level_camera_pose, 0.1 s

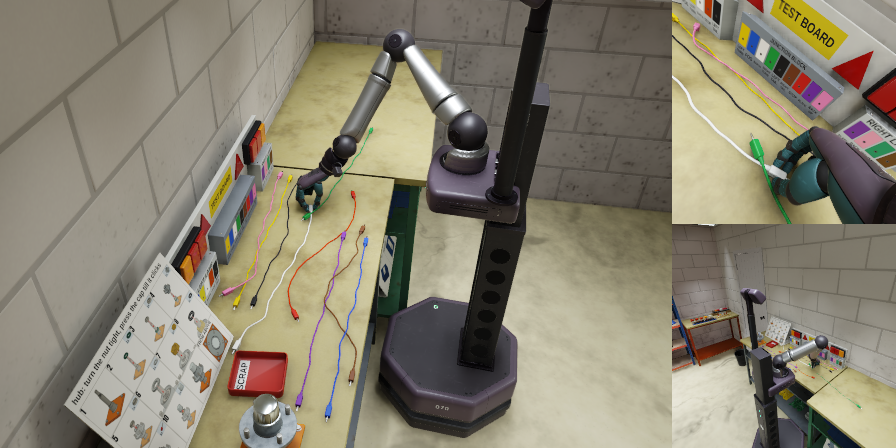R -83 1194 1605, 0 99 -11, -100 0 -5, 10, tips 15 33 125, 24 58 126, 6 58 125, -10 40 66, -21 39 59. Base. Camera 2070, 0 62 78, 100 0 0
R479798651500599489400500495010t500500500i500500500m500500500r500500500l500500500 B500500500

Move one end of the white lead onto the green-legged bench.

R479799651500599489400500495001t501510496i498494498m500495498
